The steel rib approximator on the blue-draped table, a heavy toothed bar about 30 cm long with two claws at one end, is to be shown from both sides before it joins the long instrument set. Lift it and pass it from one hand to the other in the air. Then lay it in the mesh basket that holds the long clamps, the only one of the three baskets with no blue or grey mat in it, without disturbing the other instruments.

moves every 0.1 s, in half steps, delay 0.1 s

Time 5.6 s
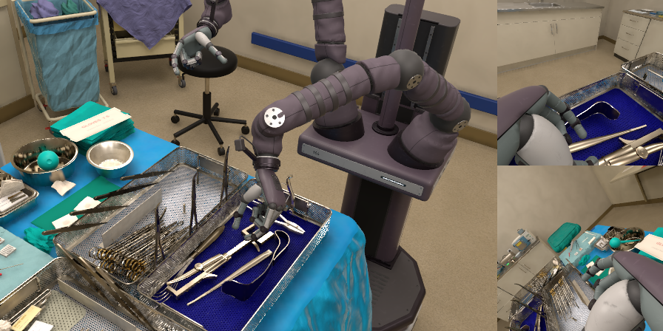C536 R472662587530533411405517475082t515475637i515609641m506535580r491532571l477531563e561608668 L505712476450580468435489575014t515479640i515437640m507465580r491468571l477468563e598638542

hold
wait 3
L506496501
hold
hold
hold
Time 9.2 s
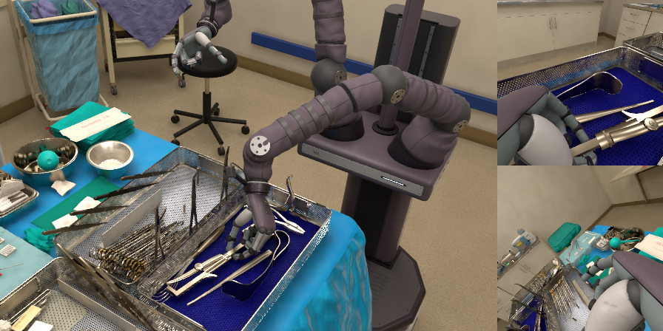C536 R472662587530533411405517475082t515475637i515609641m506535580r491532571l477531563e561608668 L501732477450581468435489575002t515472639i517447640m507465577r491468568l477468560e590648542

Lm500500496r500499496l500499497
Lm500500496l500499497
Lm500500496r500499497l500499497
Lt504467487m500500496r500499497l500499497
hold
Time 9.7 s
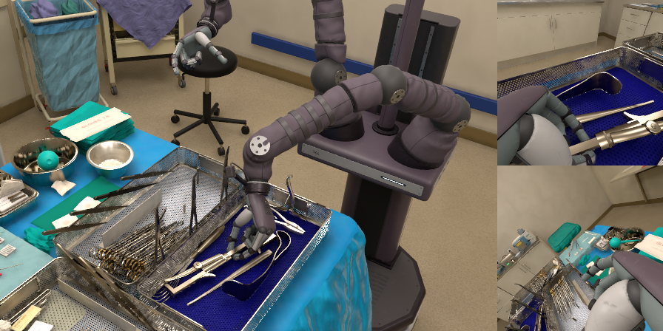C536 R472662587530533411405517475082t515475637i515609641m506535580r491532571l477531563e561608668 L501732477450581468435489575001t515472639i516447640m507465571r491466562l477466556e590648542

Li505533480m500499497r500499497l500499497
Rt500505502i500494500
Rt500511502i500488500
Rt500511502i500488500 L504494502m500499498r500498498l500499499
Rt500513500i500488500 L508486502
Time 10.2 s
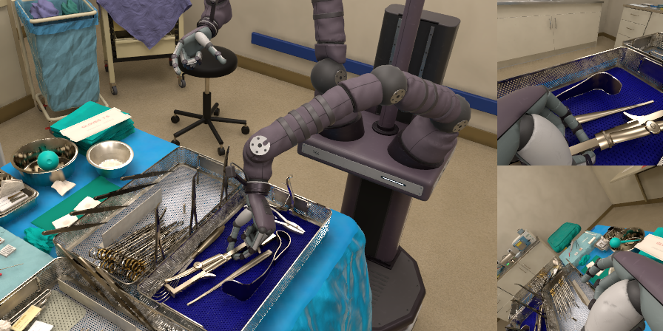C536 R472662587530533411405517475073t515481639i515603641m506535580r491532571l477531563e561608668 L501731477450580468435489575001t514472639i515447640m507464567r491465559l477465552e590648542

Rt500512500i500488500 L510474503
Rt500512500i500488500 L514456503
Rt500512500i500488500 L517436502499500502500
Rt500511500i500488500 L522422505
Rt500511500i500488500 L527412509
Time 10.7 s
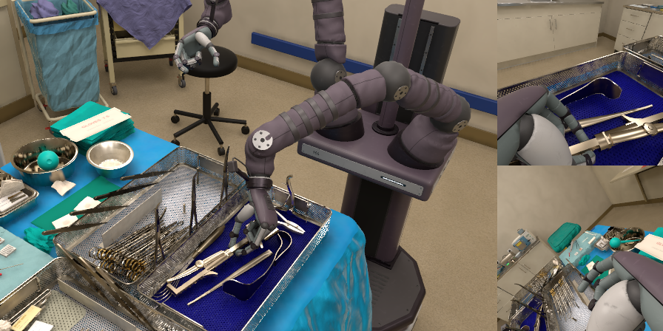C536 R472662587530533411405517475040t515503640i515581641m506535580r491532571l477531563e561608668 L502726478450581468435489575002t514472639i515447640m507463565r491463557l477464552e594643542

Rt500508500i500495500 L534404517499502502500
Rt500498500 L543402531
Rt500503500i500491498m500500498r500500498l500501499 L553396545499506502500
Rt500498500i500498500m500499500r500500499l500501500 L562392559500508500500e576412536
Rt500503500 L570388569500508500500
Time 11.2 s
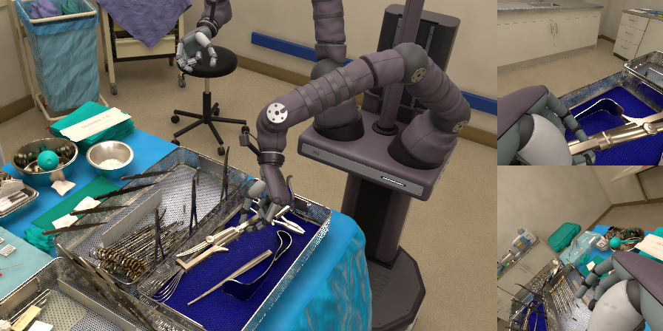C536 R472662587530533411405517474026t515511640i515568640m506535579r491532569l477532562e561608668 L509708482449580469436489576002t514472639i515447640m507463565r491463557l477464552e605629545

Rt500507499i500495499m501500500l501500500 L575388577498510499500
Rt500502500i500501500m500501500r500500501 L578388580498510499500
L577388582498510499500
Ri500505501 L577388582498510499500
L574388583498512499500
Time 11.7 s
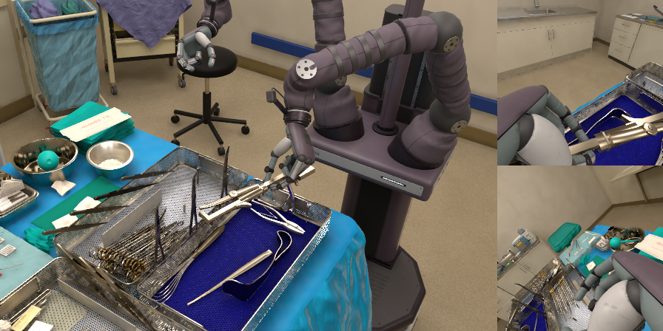C536 R472662587530533411405517474024t515514640i515570640m506535580r491532570l478532562e561608668 L522689496447580472441490580002t514472639i515447640m507463565r491463557l477464552e621616552

Rl499500500 L565396580498514499500
L550406577499518497500
L523424574499524497500
R502496501501498503500 L494442569499532497500
R501492498502492505500 L462462566496540498500
